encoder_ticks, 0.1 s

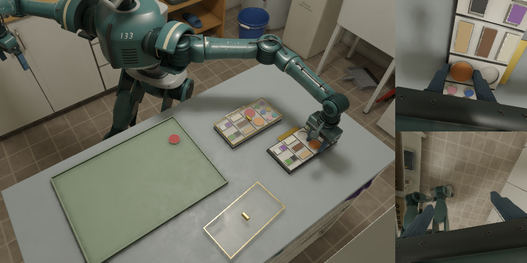R joints 50 83 -23 125 -77 115 -137, 310 -367 170, 0 0 -100, 0 -100 0, 110. L joints 87 121 -95 60 95 -85 -90, 36 777 35, 0 0 -100, -48 -88 0, 47. Torso joints 339. Base. Camera 812 702 958, -54 -28 -79, -47 88 0
2620,2989,1784,3474,1167,3354,485,110,3040,3421,972,2728,3125,1083,1027,47,339,0,0,2048

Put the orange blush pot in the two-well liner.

2619,2990,1784,3474,1167,3354,484,110,3018,3432,1015,2750,3122,1057,1045,47,339,0,0,2048
